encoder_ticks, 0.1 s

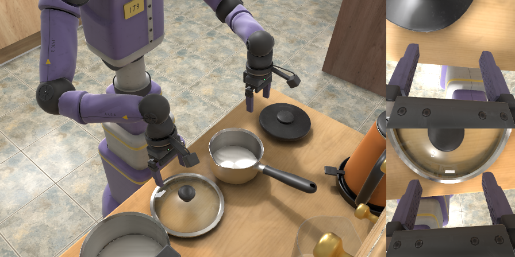R joints 32 42 -36 98 44 -88 32, 382 -210 95, 20 0 -98, 0 -100 0, 68. L joints 38 26 -41 90 38 -96 36, 389 131 87, 11 -1 -99, 0 -100 0, 68. Torso joints 412. Camera 775 -570 789, -46 52 -72, 75 66 -1
2415,2523,1637,3161,2543,1050,2409,68,2484,2343,1580,3071,2475,960,2462,68,412

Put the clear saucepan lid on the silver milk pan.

2448,2488,1628,3085,2517,1094,2378,68,2530,2343,1593,2949,2480,1030,2378,68,412
